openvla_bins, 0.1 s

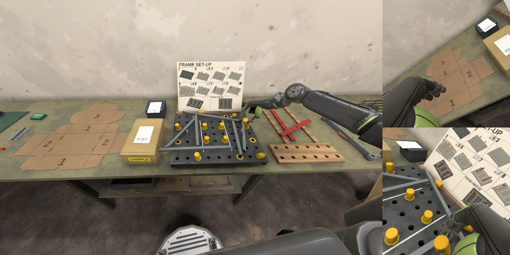R 276 -37 637, -25 77 59, -51 -62 59, 18, tips 15 30 124, 24 64 125, 6 63 125, -10 42 56, -22 41 51. L -473 65 235, 0 71 71, 18 70 -70, 96, tips 15 12 123, 21 -106 124, 4 -106 125, -13 -107 122, -28 -104 102. Base. Head -10 45. Camera 1391, 0 -71 -71

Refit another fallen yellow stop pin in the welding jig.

136 132 125 119 118 135 9 128 128 128 128 128 128 128 128 128 128 128 128 128 128 128 128 128 128 128 128 128 255 128 128 128 128 128 128 128 128 128 128 128 128 128 128 128 128 128 128 128 128
